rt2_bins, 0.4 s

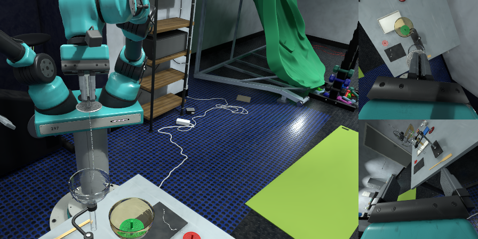R 496 -318 223, 81 56 -14, 36 -68 -64, 94. L 780 -74 481, 54 -6 -84, -11 -99 0, 5. Camera 1387 -134 783, -78 36 -51, 37 93 8

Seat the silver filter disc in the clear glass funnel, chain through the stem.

0 128 128 128 128 128 128 0 134 122 111 128 128 128 255
